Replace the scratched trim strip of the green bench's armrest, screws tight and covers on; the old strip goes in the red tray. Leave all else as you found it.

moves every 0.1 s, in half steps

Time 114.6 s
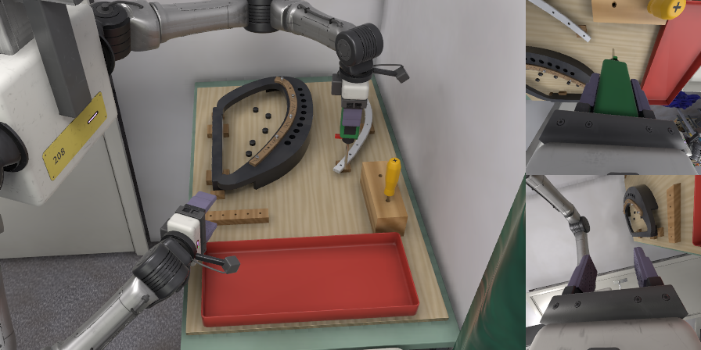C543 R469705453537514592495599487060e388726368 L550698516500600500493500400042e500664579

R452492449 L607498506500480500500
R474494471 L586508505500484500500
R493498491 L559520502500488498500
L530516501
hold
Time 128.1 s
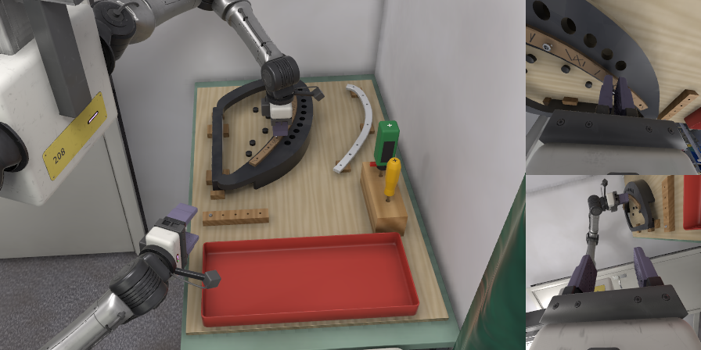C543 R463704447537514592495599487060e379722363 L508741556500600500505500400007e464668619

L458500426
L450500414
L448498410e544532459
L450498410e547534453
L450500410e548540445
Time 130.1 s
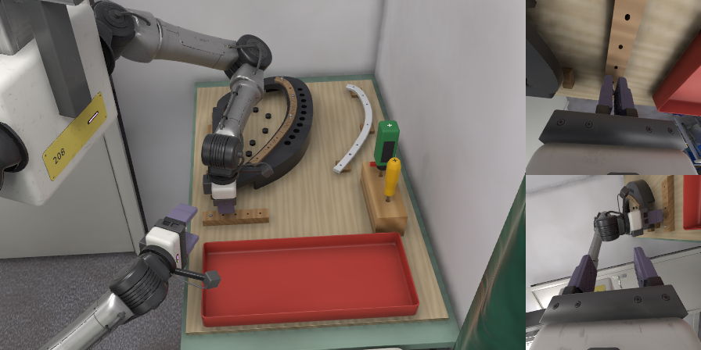C543 R463704446537514592495599487060e379722363 L475752498500600500505500400007e488700579

L502512500
L500510500
hold
hold
hold
L500508500
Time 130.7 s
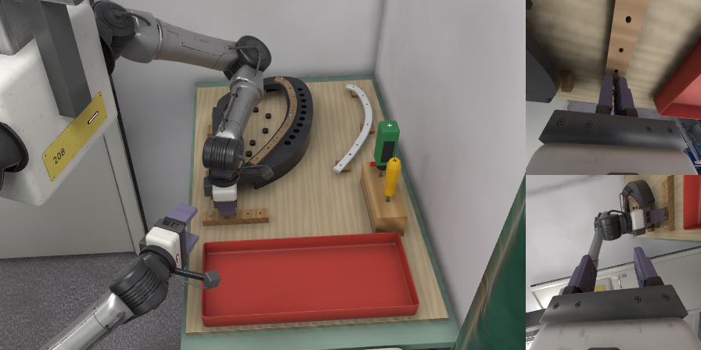C543 R463704446537514592495599487060e379722363 L476754498500600500505500400007e488700579

L500516500500500500514
L500514500
L500504500
hold
hold
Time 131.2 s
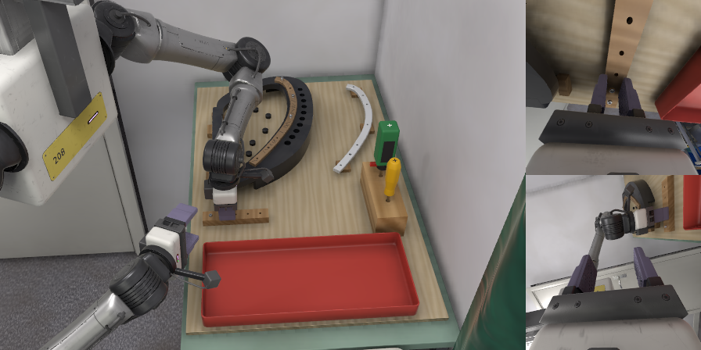C543 R463704446537514592495599487060e379722363 L476756498500600500505500400021e487701579

hold
hold
hold
L500474500
L501448504
L514438525
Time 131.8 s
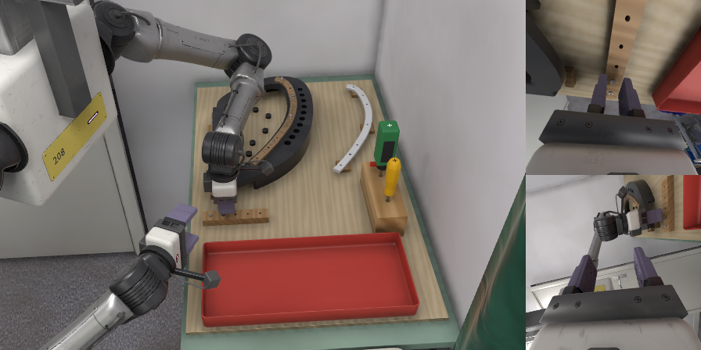C543 R463704446537514592495599487060e379722363 L476749499500600500504500400021e488699579

L528444551
L540464576
L546484587e469442586
L547494591e461440585
L550496590
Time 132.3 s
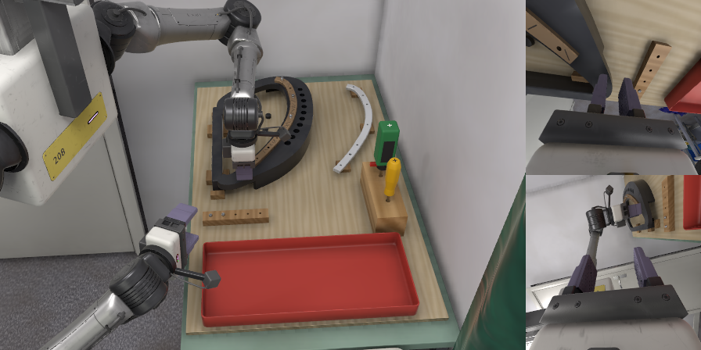C543 R463704446537514592495599487060e379722363 L487742520500600500505500400021e482685599

L551496592
L549496592
L549494592
L549494592
L548494589
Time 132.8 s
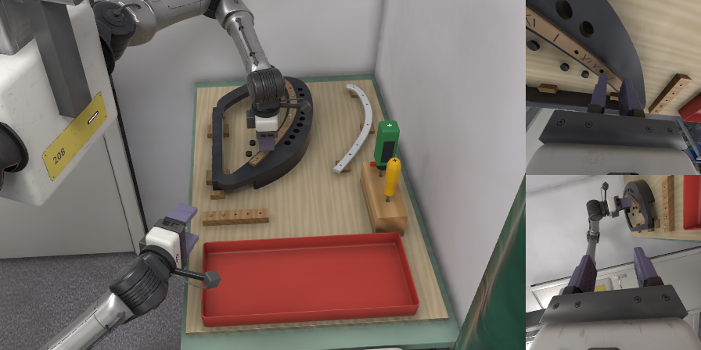C543 R463704446537514592495599487060e379722363 L501740546499600500505500400021e469672615

L549494592
L549496592
L549496592
L550496590
L546496587
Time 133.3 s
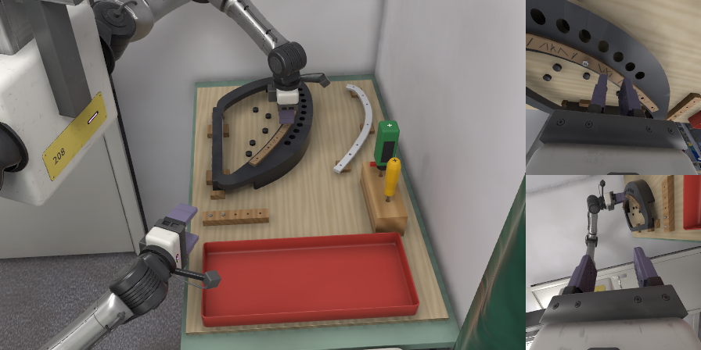C543 R463704446537514592495599487060e379722363 L514739570500600500504500400021e459664622

L538506573
L527514553
L514512525
hold
hold
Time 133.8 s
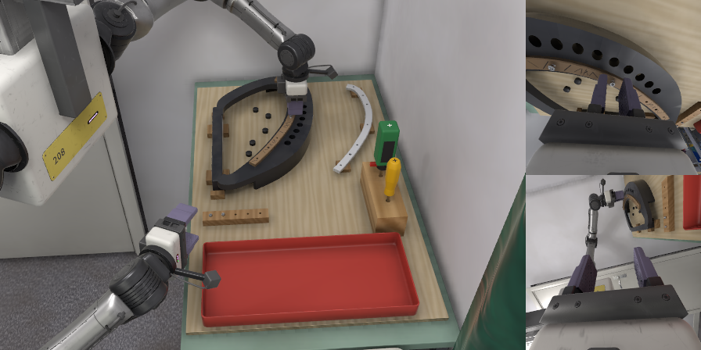C543 R463704446537514592495599487060e379722363 L519741580500600500505500400021e458663623

L500500500
L500502500
L500510500
L498520500
L498526498
L498524498
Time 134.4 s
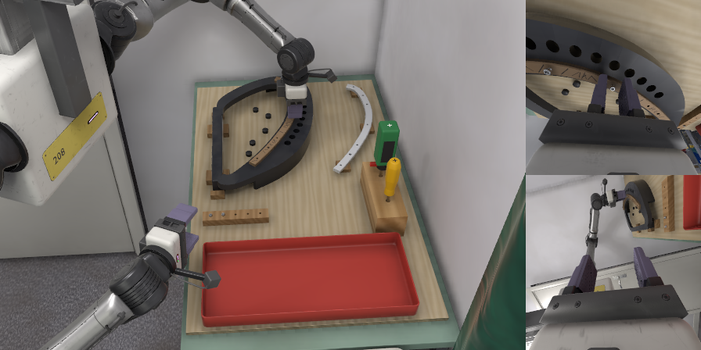C543 R463704446537514592495599487060e379722363 L519745580500600500505500400021e459665623

L498514500
hold
hold
L500500500500500500478
hold
hold
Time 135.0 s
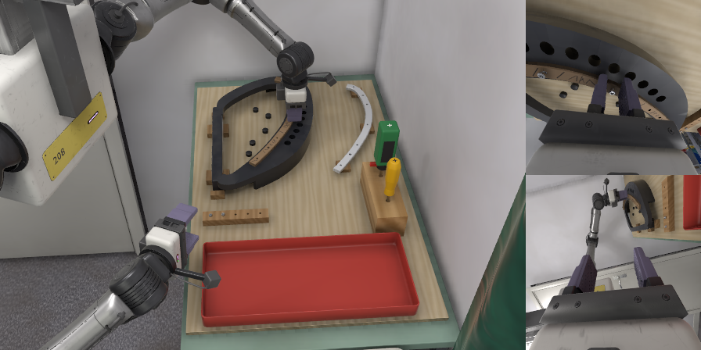C543 R463704446537514592495599487060e379722363 L519747580500600500505500400021e459665623

hold
hold
hold
hold
hold
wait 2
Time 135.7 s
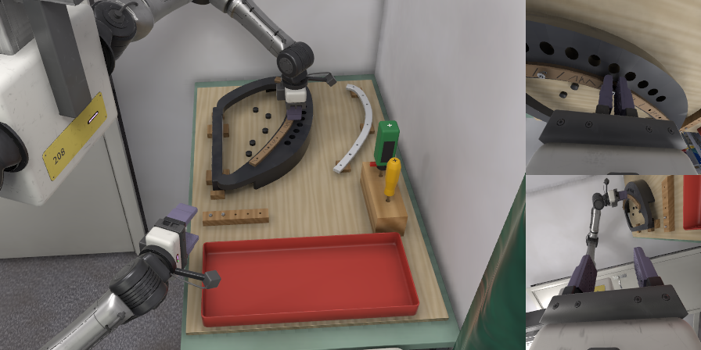C543 R463704446537514592495599487060e379722363 L519747580500600500505500400008e459665623

L500480500
L499464496
L487472469
L472490436
L461500410
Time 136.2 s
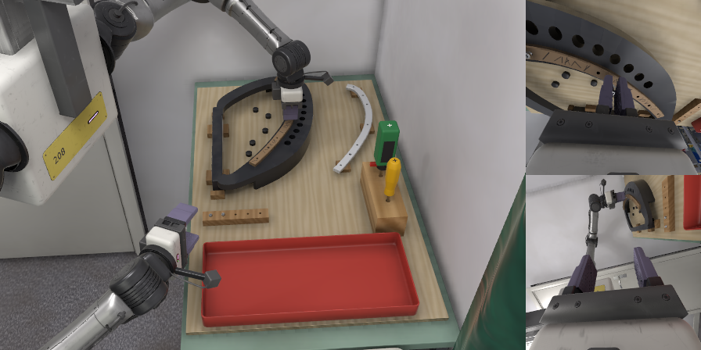C543 R463704447537514592495599487060e379722363 L515741571500600500505500400008e459664623

L456500399e532518479
L454500399
L456498399
L454500399
L453500397
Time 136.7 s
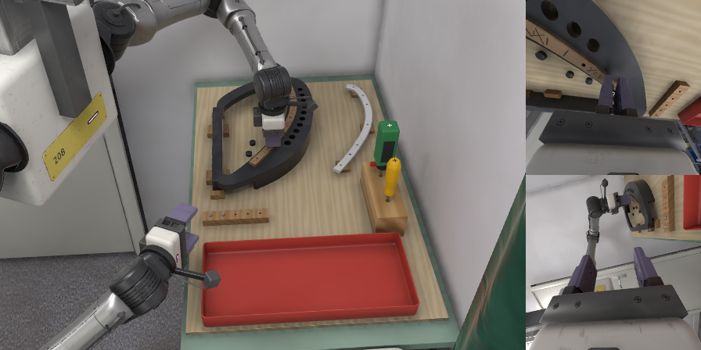C543 R463704446537514592495599487060e379722363 L502741543500600500505500400008e469672615

L454500399
L454500399
L454498399e554542432
L455498397e556542422
L455500397
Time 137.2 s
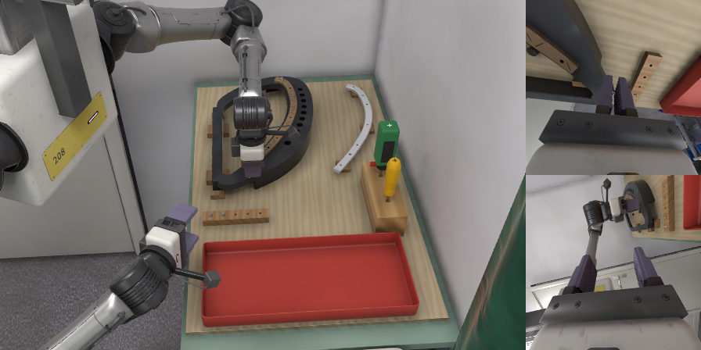C543 R463704446537514592495599487060e379722363 L490741515500600500505500400008e483684598

L456506401
L463526419
L472546440
L485548469
L495536491
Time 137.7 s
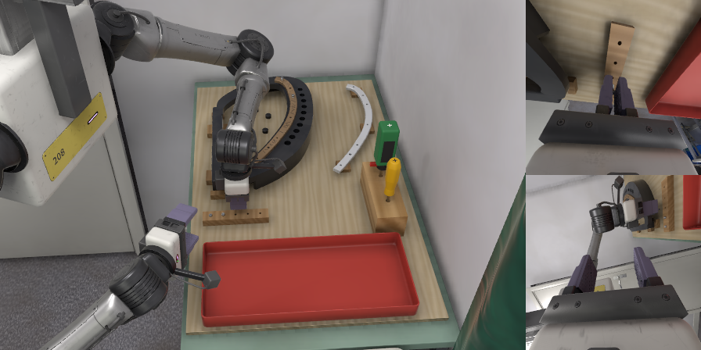C543 R463704446537514592495599487060e379722363 L483750498500600500505500400008e490696580

L502520502
hold
hold
L500500500
L500502500
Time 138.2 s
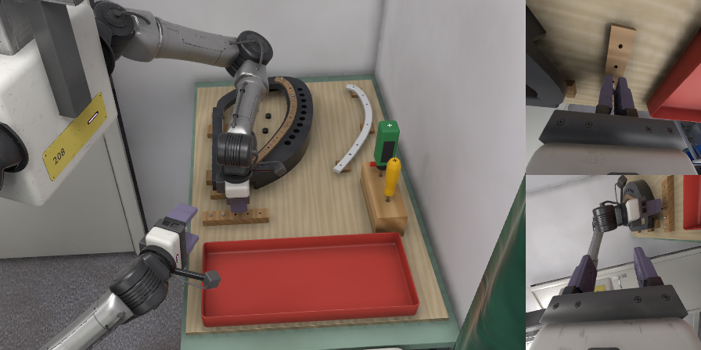C543 R463704446537514592495599487060e379722363 L483751498500600500505500400008e489697580

L500508500
L500512500
L500514500
L500510500
hold
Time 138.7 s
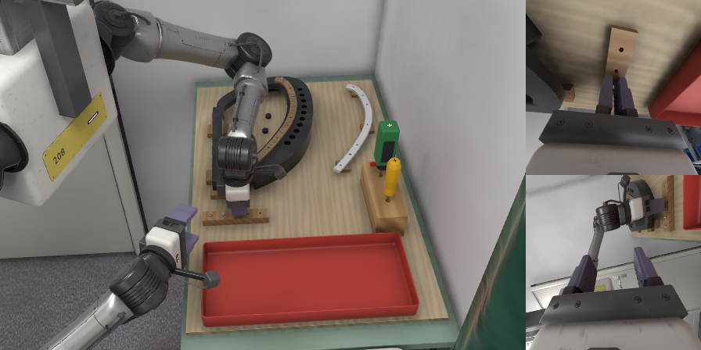C543 R463704446537514592495599487060e379722363 L483754498500600500505500400008e488699580

hold
L500500498
hold
L500502500
L500508500
L500516500500500500514
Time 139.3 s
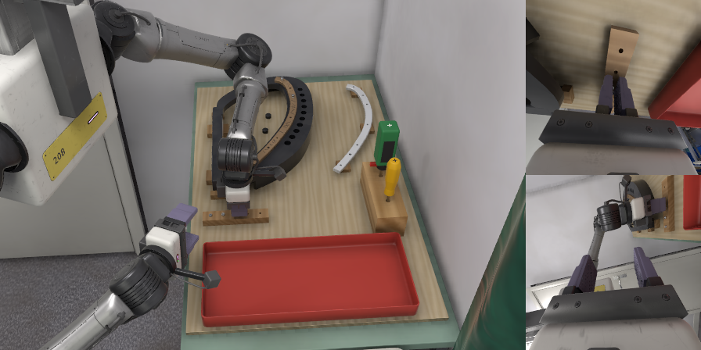C543 R463704446537514592495599487060e379722363 L483755498500600500504500400008e488699579

L498512500
hold
hold
hold
hold
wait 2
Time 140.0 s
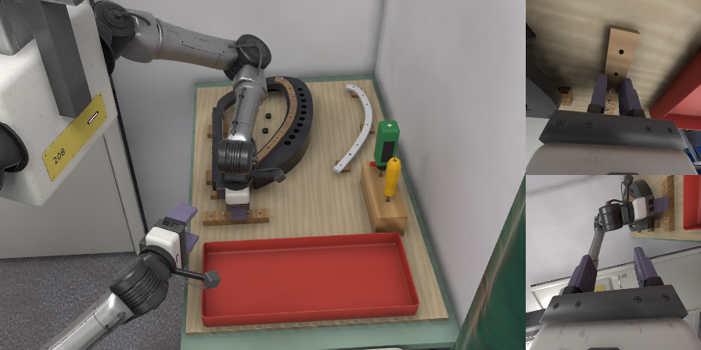C543 R463704446537514592495599487060e379722363 L483756498500600500504500400022e488700579

L502472500e510482500
L503444505
L513434533
L524444563
L532466589
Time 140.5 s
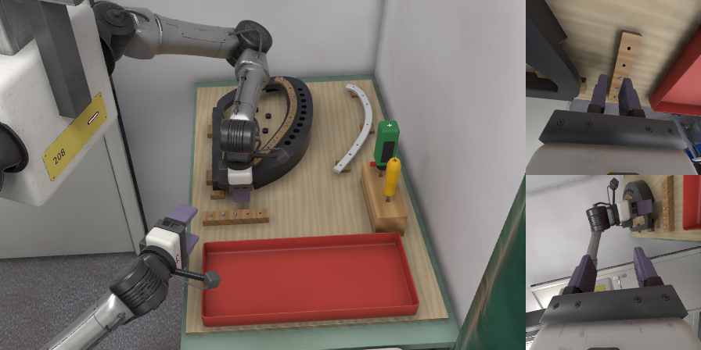C543 R463704446537514592495599487060e379722363 L485744505500600500505500400022e488691587

L536486599
L537496604
L539496604
L539496604
L539496604
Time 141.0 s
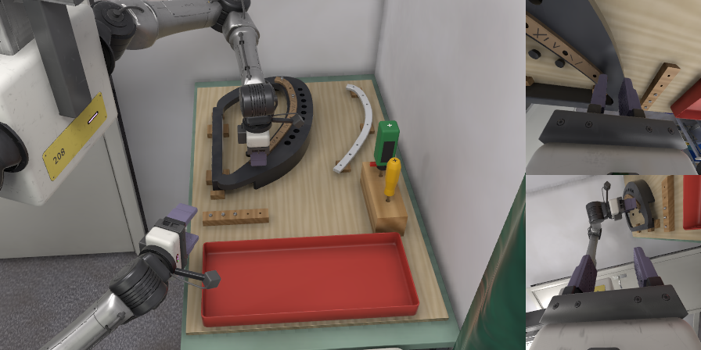C543 R463704446537514592495599487060e379722363 L496742533500600500504500400022e474677610

L539496604
L537496604
L537496602
L539496602
L539496604
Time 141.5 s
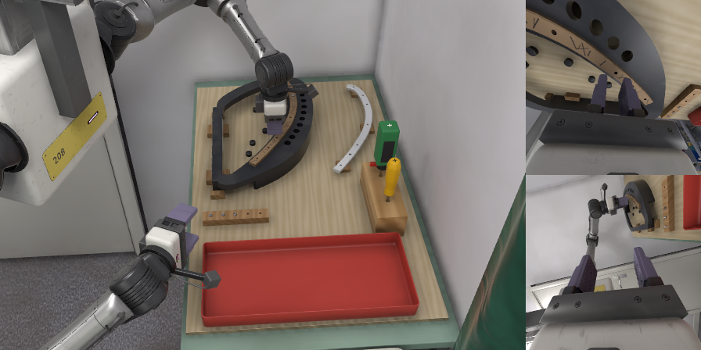C543 R463704446537514592495599487060e379722363 L506740561500600499504499400022e460665622

L539496604
L539496604
L539494602
L537494602
L536498599
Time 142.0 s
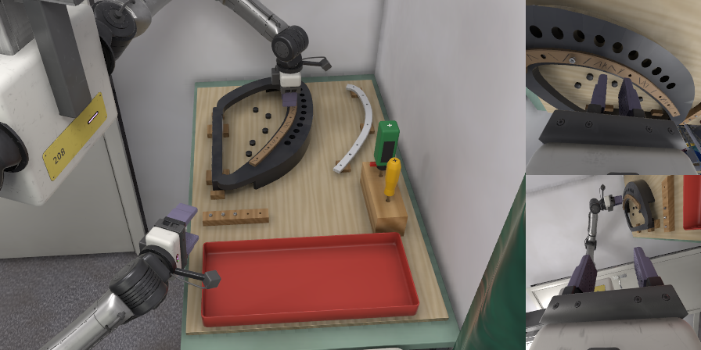C543 R463704446537514592495599487060e379722363 L517739590500600499504499400022e452659626

L529508582
L522516561
L511514530
hold
hold
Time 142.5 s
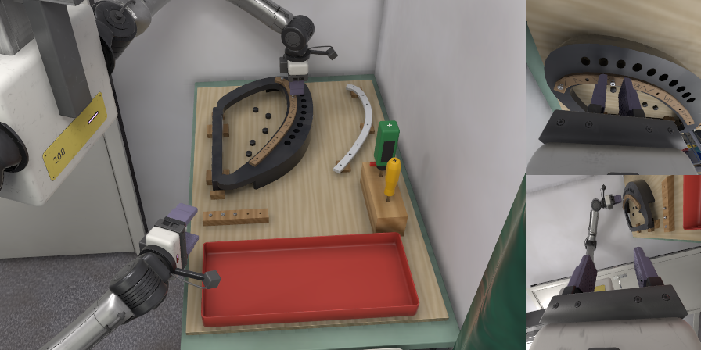C543 R463704446537514592495599487060e379722363 L521741603500600499504500400022e452659626

hold
L500510500
L500520500
L500524498
L500522498
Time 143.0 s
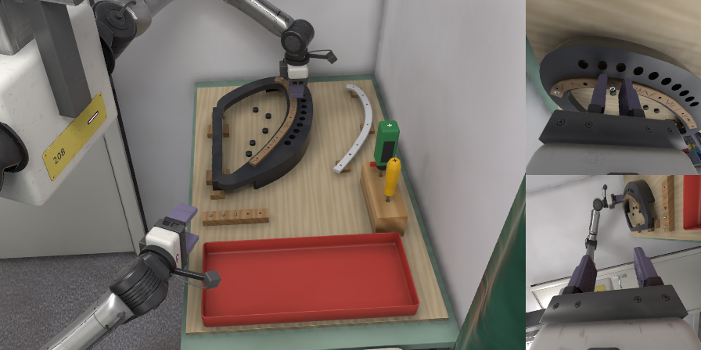C543 R463704446537514592495599487060e379722363 L521745603500600500504500400022e453660626

L502512500
hold
hold
L500500500500500500478
hold
hold
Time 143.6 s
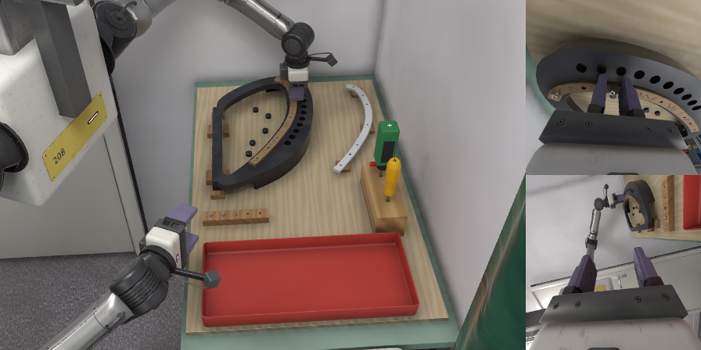C543 R463704446537514592495599487060e379722363 L522747603500600500505500400022e454661626

hold
hold
hold
hold
hold
L500480500
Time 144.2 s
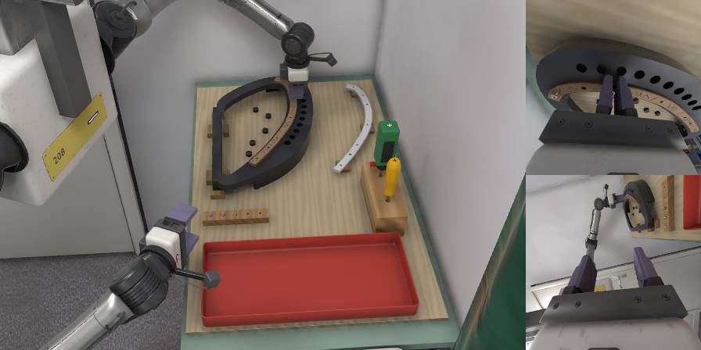C543 R463704446537514592495599487060e379722363 L522747603500600500505500400007e454661626

L499464494
L489472468
L480492436
L473500410
L470500400
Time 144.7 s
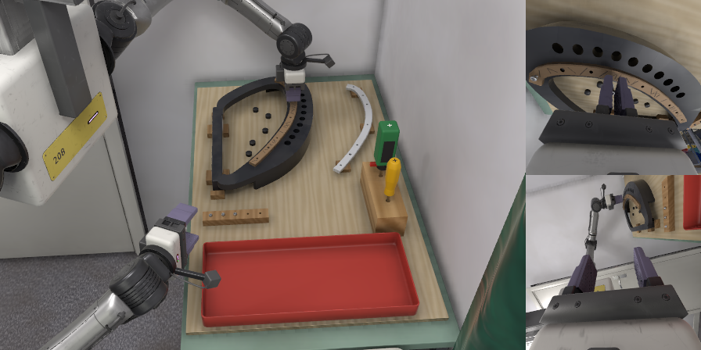C543 R463704446537514592495599487060e379722363 L518741591500600500505500400007e453660626

L469500397
L469500397
L469500397e536516482
L469500397e539522476
L471498396e543530471
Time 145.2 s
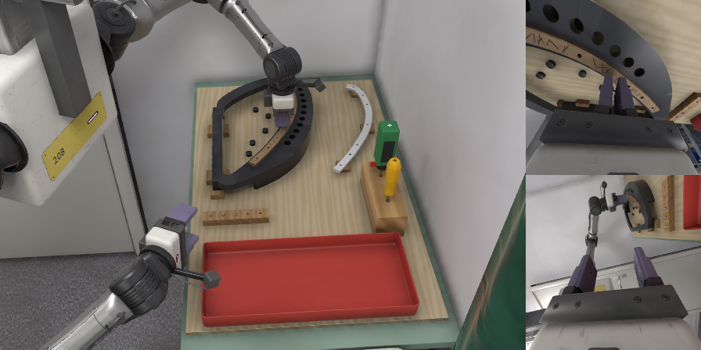C543 R463704446537514592495599487060e379722363 L510741563500600500505500400007e461665621

L467502397
L469498397
L469498397
L469500397
L471500398
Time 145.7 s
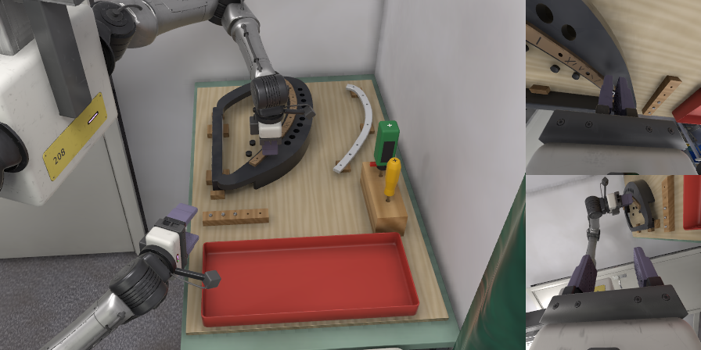C543 R463704446537514592495599487060e379722363 L501741535500600500505500400007e474676610

L469500397
L469500397e556538422
L469502397
L472506402
L475526419
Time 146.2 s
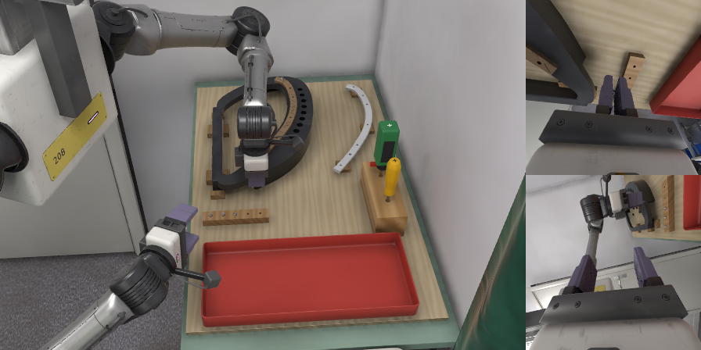C543 R463704446537514592495599487060e379722363 L493742507500600500505500400007e489688588

L479546442
L489548472
L497536491
L500518500
hold
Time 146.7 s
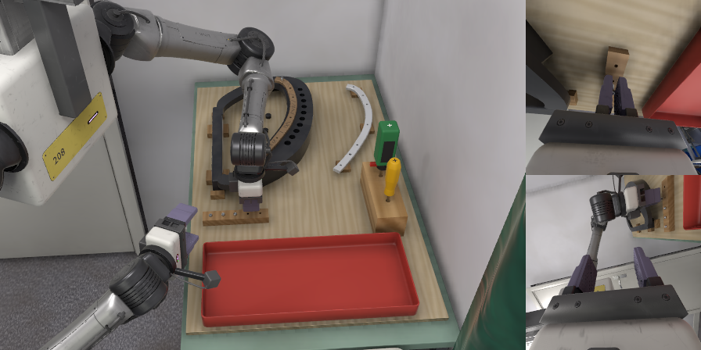C543 R463704446537514592495599487060e379722363 L490751499500600500505500400007e490695580

hold
L502506500
L504512501
L502514500
L500510500
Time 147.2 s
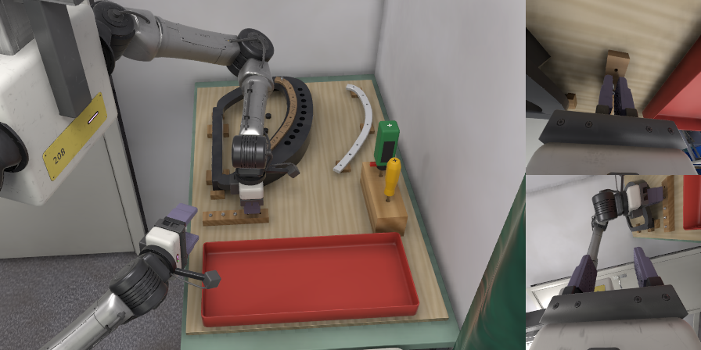C543 R463704446537514592495599487060e379722363 L490754499500600500505500400007e490696580

hold
L500502500
hold
hold
L500508500
L500516500500500500514
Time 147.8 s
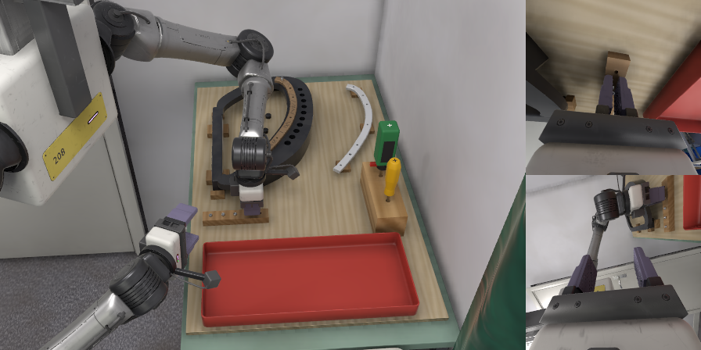C543 R463704446537514592495599487060e379722363 L491755499500600500505500400007e489697580

L500512500
hold
L500500500
hold
hold
hold
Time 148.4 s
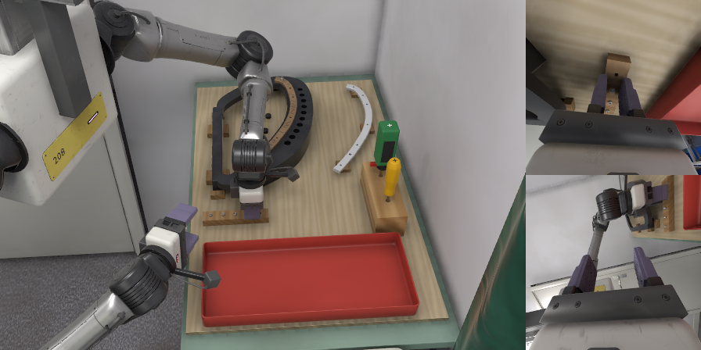C543 R463704446537514592495599487060e379722363 L490756499500600500505500400021e489697580

hold
L500472500
L501446504
L507438530e505456531
L512446561
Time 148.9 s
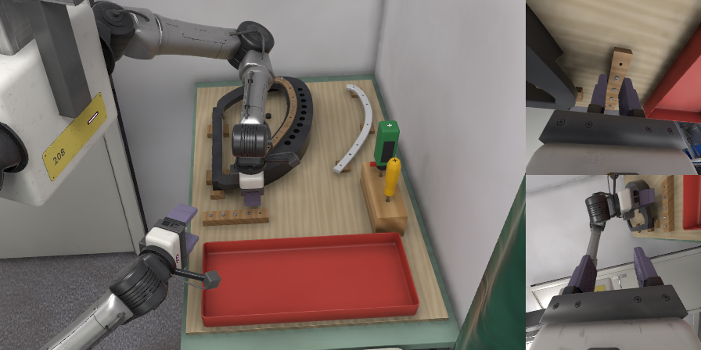C543 R463704446537514592495599487060e379722363 L491746503500600500504500400021e490692583

L516464586
L518486598
L519496603
L519496603
L519496603
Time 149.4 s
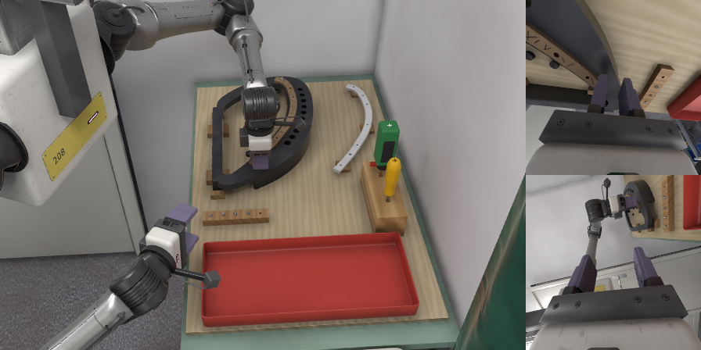C543 R463704446537514592495599487060e379722363 L496742530500600499504500400021e478680606

L519498603
L521498603
L521496603
L519496603
L519496603
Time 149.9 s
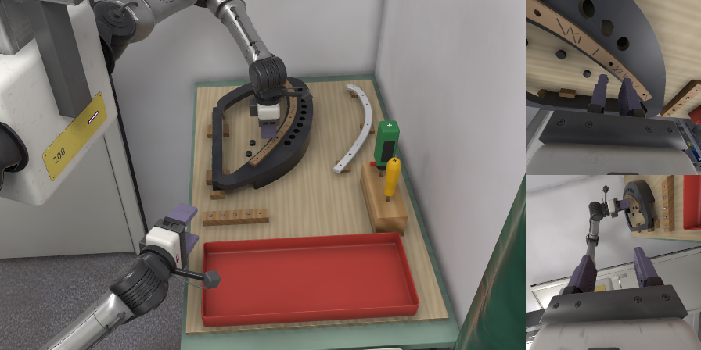C543 R463704446537514592495599487060e379722363 L502741558500600500504500400021e461667621

L519496603
L519496603
L521496603
L521496603
L519496605
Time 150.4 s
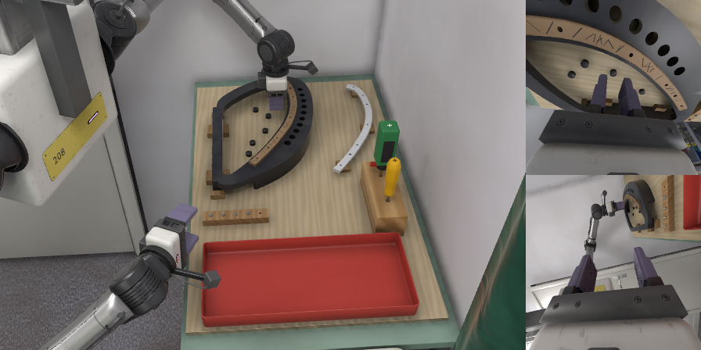C543 R463704446537514592495599487060e379722363 L507740587499600499504500400021e449656628

L519496603
L521496603
L521496603
L519498603e487496506
L517500600e493504503
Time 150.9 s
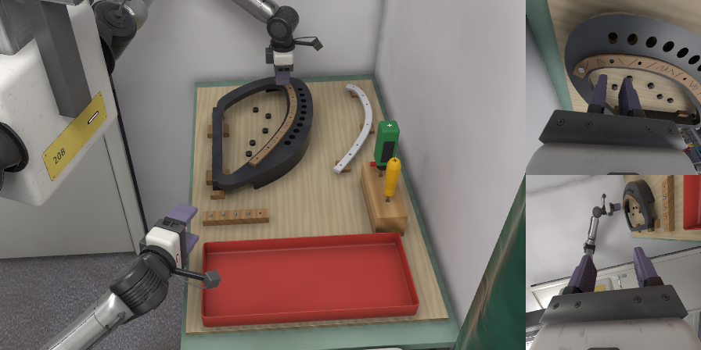C543 R463704446537514592495599487060e379722363 L512739615499600499505499400021e443652630

L515508582
L511516557
L507512528
L503504509
hold
hold
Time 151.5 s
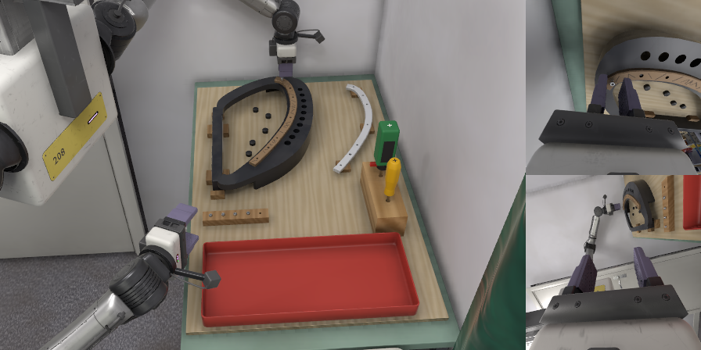C543 R463704446537514592495599487060e379722363 L514741626500600500504500400021e444653629

L500510500
L500522500
L498526498
L498522498
L500512500
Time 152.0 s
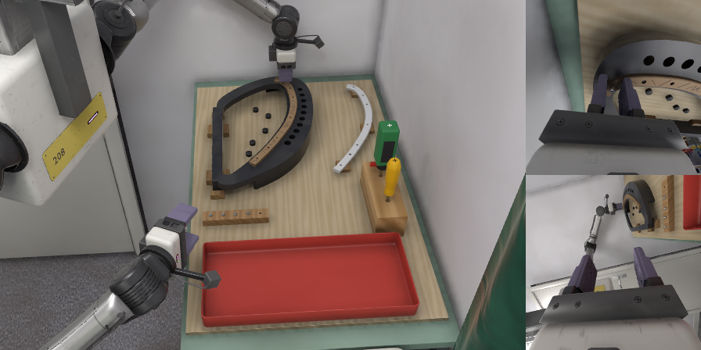C543 R463704446537514592495599487060e379722363 L514746625500600500504500400021e446655629

hold
hold
L500500500500500500478
hold
hold
hold
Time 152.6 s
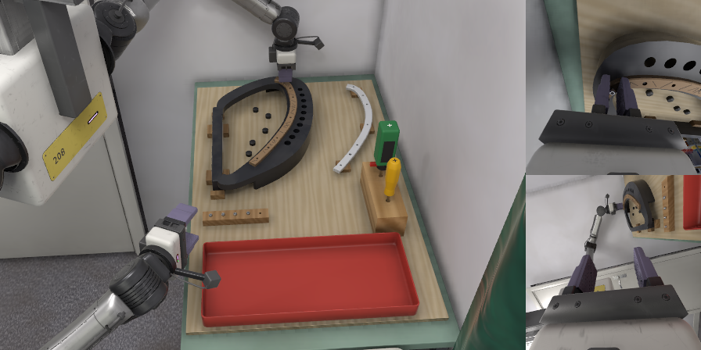C543 R463704446537514592495599487060e379722363 L514747625500600500505500400010e446655629

hold
hold
hold
hold
L500482500
L499464494
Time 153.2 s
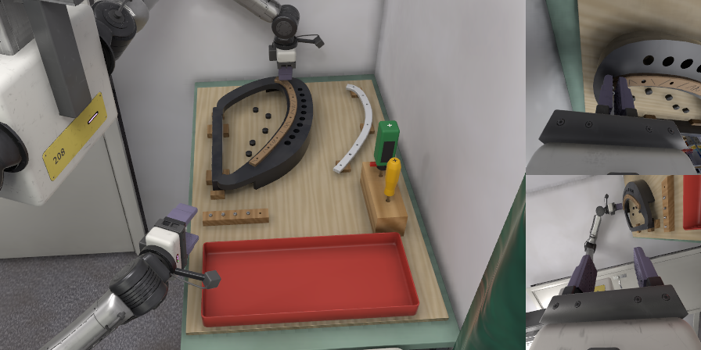C543 R463704446537514592495599487060e379722363 L514744625500600500505500400007e446655629

L496472467
L493492434
L489500411
L487500400
L485500396
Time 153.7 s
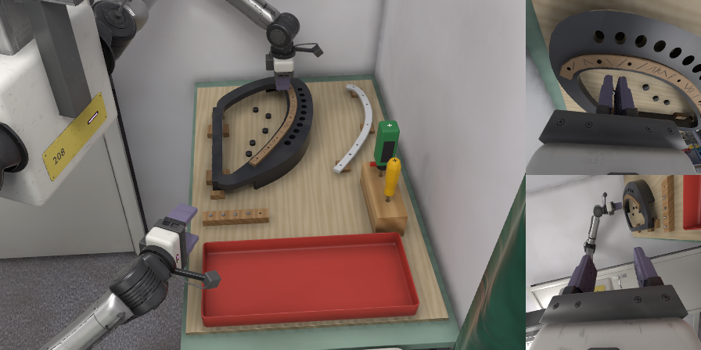C543 R463704446537514592495599487060e379722363 L512741605500600500505500400007e445654629

L487500396
L485500396
L485500396
L485500396
L487500398
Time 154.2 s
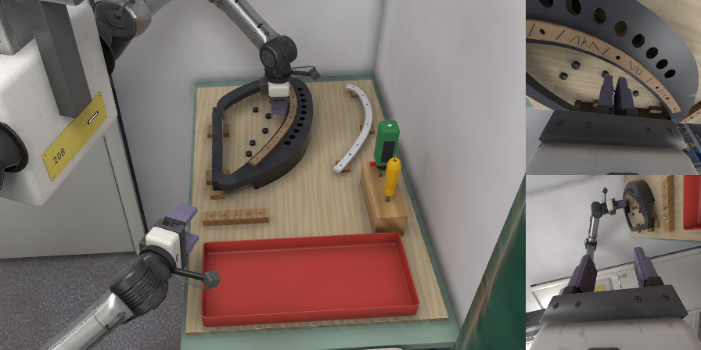C543 R463704446537514592495599487060e379722363 L508741576500600500505500400007e452659626

L489500399
L487500398
L485498396e555534465
L487498396
L489498399
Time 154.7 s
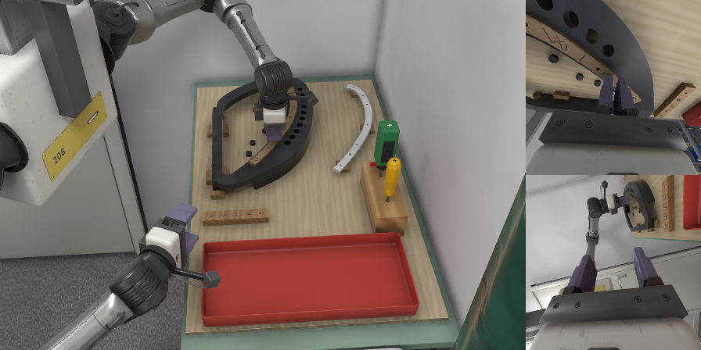C543 R463704446537514592495599487060e379722363 L504741548500600500505500400007e466669618

L485502398
L485500398
L487500396
L487498396
L487500396e558534421
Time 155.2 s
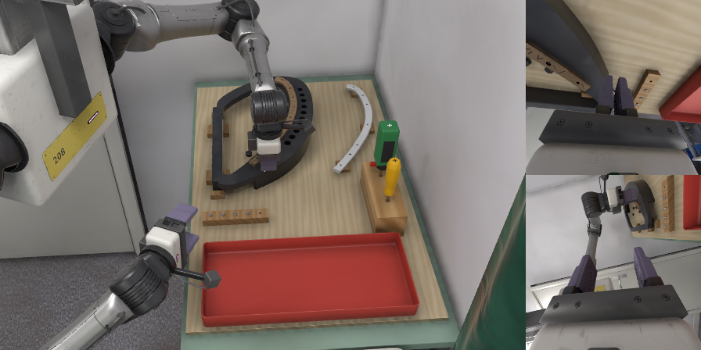C543 R463704446537514592495599487060e379722363 L500741520500600500505500400007e481681601

L487504398
L486510402
L487528421
L491544446
L494544475
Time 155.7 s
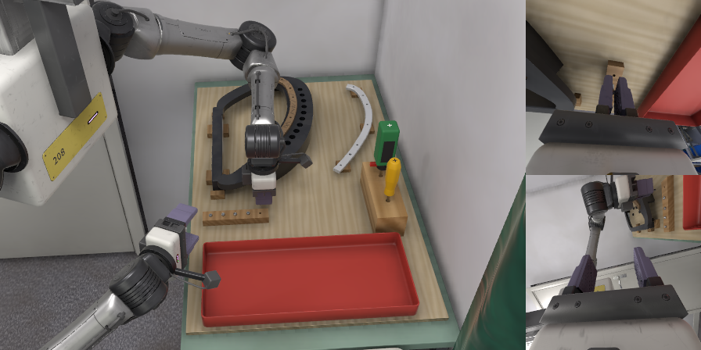C543 R463704446537514592495599487060e379722363 L498748499499600500504500400007e491691581

L499534494
L502520502
hold
hold
hold
L500506500
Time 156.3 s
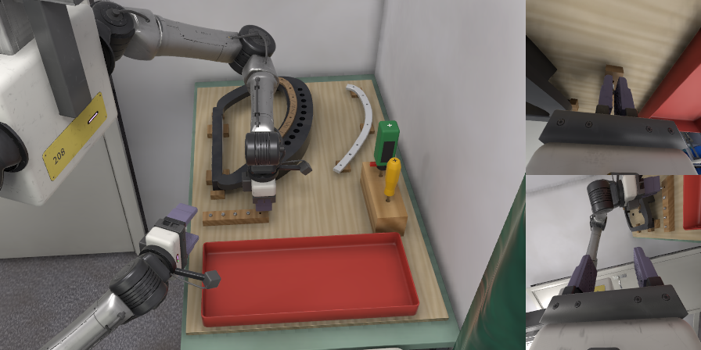C543 R463704446537514592495599487060e379722363 L498751499500600500505500400007e491694580

L500512500
L500512500
L502508500
L502504500
hold
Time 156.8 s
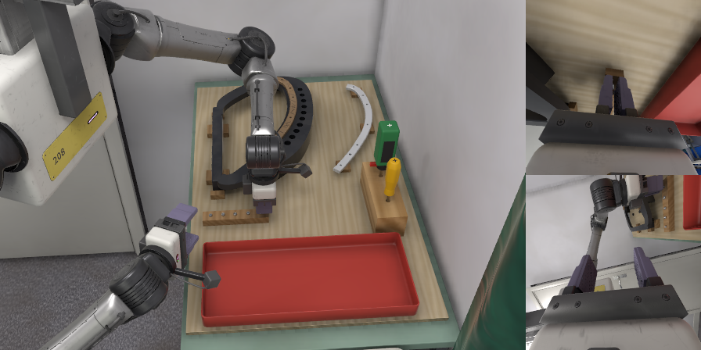C543 R463704446537514592495599487060e379722363 L498754499499600500505500400007e490695580

hold
L500510500
L500516500500500500514
L498512500
hold
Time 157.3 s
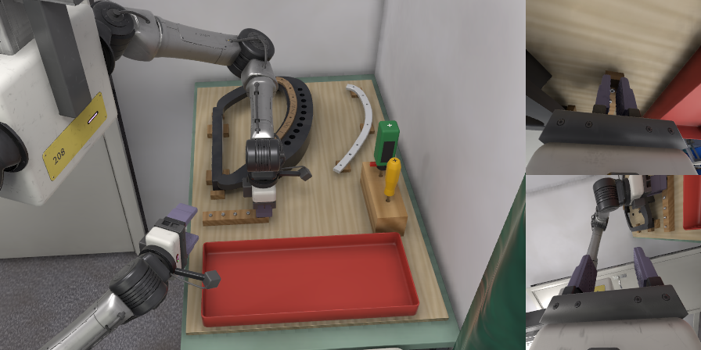C543 R463704446537514592495599487060e379722363 L498756499500600500504500400017e490696579

hold
hold
hold
L500474500
L502446502500498500522
L507440521500490498500
